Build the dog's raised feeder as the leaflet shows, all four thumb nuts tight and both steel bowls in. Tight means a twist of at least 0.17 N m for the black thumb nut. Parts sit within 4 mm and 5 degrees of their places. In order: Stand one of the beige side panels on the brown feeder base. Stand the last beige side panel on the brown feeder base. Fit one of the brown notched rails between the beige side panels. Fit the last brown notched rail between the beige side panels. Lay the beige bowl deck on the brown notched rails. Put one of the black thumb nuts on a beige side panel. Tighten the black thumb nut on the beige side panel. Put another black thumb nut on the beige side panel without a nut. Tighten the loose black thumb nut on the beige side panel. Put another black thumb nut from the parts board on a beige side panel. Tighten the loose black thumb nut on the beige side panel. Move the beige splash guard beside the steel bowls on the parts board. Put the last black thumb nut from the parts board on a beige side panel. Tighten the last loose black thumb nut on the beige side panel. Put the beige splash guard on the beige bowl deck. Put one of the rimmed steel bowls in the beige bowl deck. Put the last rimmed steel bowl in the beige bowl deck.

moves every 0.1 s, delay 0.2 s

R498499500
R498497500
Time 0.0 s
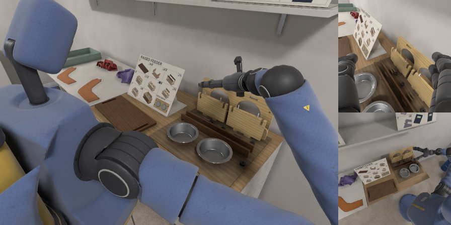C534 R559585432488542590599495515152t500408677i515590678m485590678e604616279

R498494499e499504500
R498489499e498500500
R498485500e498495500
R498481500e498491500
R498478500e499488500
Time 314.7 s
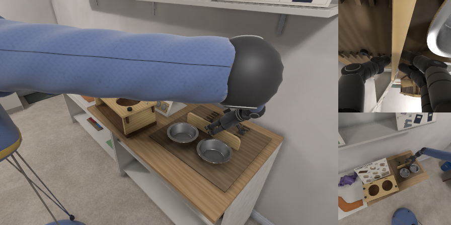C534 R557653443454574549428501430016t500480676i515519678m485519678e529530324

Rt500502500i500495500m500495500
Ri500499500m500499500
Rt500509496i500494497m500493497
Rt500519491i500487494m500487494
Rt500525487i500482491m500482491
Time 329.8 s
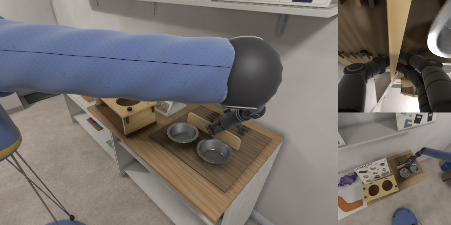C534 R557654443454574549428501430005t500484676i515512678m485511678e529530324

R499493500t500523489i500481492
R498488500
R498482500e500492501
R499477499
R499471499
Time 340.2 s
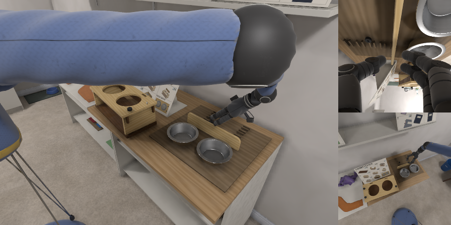C534 R561634439452575546430498429030t500471675i515524677m485524677e529519321

R500504499501501500500
R494521505i500501500
R491525508
R494517506
R496507502
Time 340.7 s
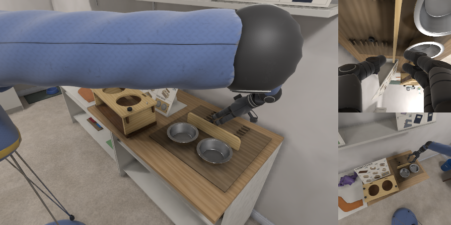C534 R562634438453574548428500430035t500470677i515528678m485528678e529520319

hold
hold
hold
hold
R496509503
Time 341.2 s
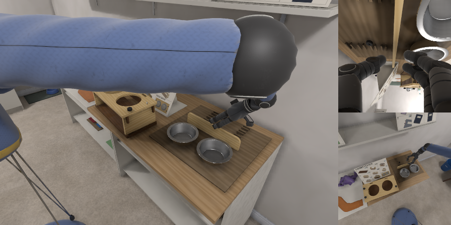C534 R561639439453574548428500430036t500470677i515528678m485529678e529522320

R493518505
R492524507501500499500
R492524507
R492521506
R493516504
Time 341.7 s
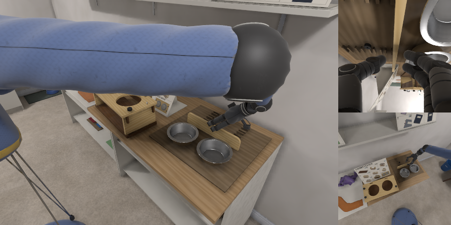C534 R559646441453574548428500430036t500470677i515529678m485529678e529526322

R496508502
hold
R498498500
Rt500505500i500495500m500496500
Rm500495500
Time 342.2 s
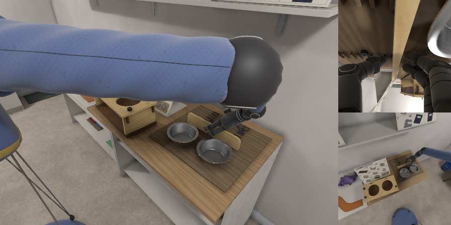C534 R557653443454574549428501430036t500470677i515529678m485529678e529530324

Rt500506500i500495500m500495500
Rt500505500i500495500m500495500
Rt500505500i500495500m500495500
Rt500505500i500495500m500495500
Rt500505500i500495500m500495500
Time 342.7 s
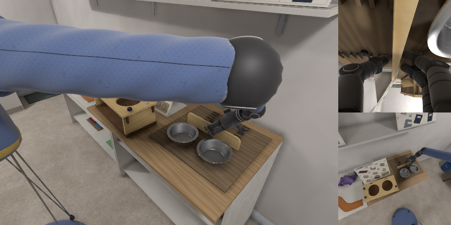C534 R557653443454574549428501430024t500477677i515523678m485523678e529530324

Rt500505500i500495500m500495500
Rt500505500i500495500m500495500
Rt500505500i500494500m500495500
Rt500505500i500494500m500495500
Rt500505498i500496499m500497499
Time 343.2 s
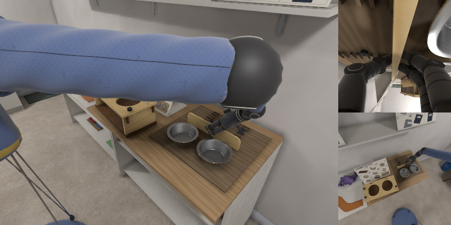C534 R557653443454574549428501430009t500484677i515516678m485516678e529530324

Rt500514493i500490495m500490495
Rt500522488i500483491m500484492
Rt500524487i500481491m500481492
Ri500480491m500481492
hold
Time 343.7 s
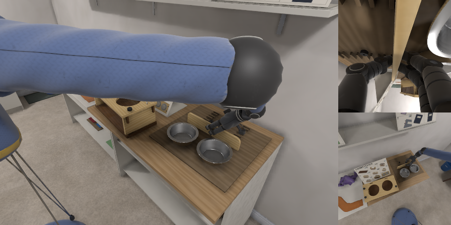C534 R557654443454574549428501430004t500487676i515514678m485514678e529530324

hold
R499493500
R499488500e499495503
R498482500
R498477500
R499471499
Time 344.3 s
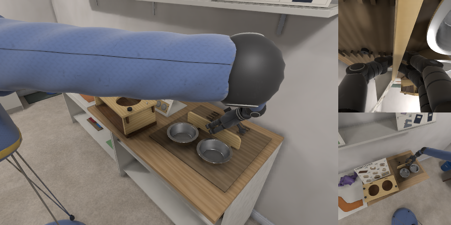C534 R557651443454574549428501430004t500487676i515513678m485514678e529529324

R499468499
R499472500
R498479500
R499488500
hold
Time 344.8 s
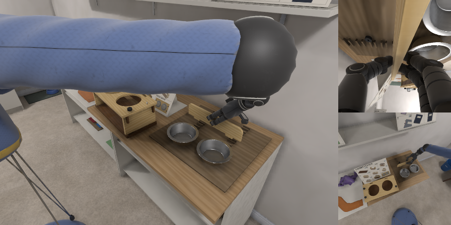C534 R557638443454574549428501431004t500487676i515513678m485514678e529523319

hold
R498498500
hold
hold
R499504500499499502500
R499511501497498504500
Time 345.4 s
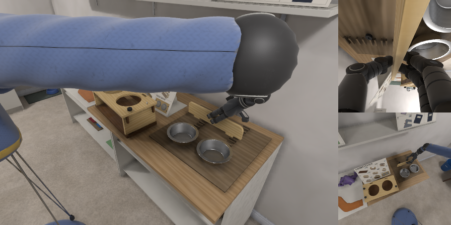C534 R557636443454574549428501430004t500487676i515513678m485514678e529522319

R499518502
R499521501
R498520499
R498515499
R499507499
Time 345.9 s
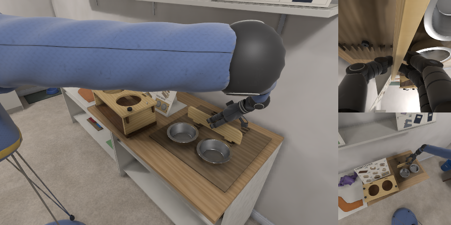C534 R557645444450574546430496429004t500487676i515513678m485514678e529525326

hold
R499498500
hold
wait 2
R499499500499500500500
R499500500
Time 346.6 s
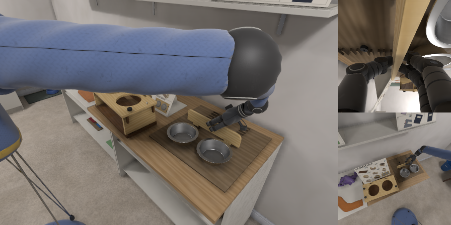C534 R557649444450574546429496429004t500487676i515513678m485514678e530528327

R498501500
R498501499
R498501500
R499501500
R498502500
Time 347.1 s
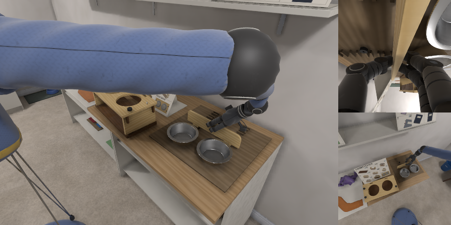C534 R557650444450574545429496429004t500487676i515513678m485514678e530528328

R498502499
hold
R499499500
R499498500
hold
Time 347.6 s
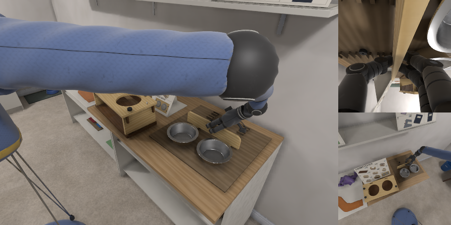C534 R557652444450574545430496429004t500487676i515513678m485514678e530529329

hold
R499500499
R499502499
R498502499
R498501500t500517492i500485494m500485494
R499500500t500506498i500495498m500495498
Rt500499500i500501500m500501500
